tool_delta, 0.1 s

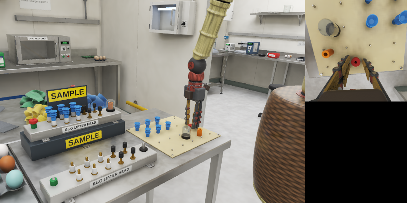R 208 436 1053, 1 100 -1, -62 1 79, 39. Base. Camera 1319, 1 31 95, 100 -5 0

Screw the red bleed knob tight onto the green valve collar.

R500499503500500500461 B500500500
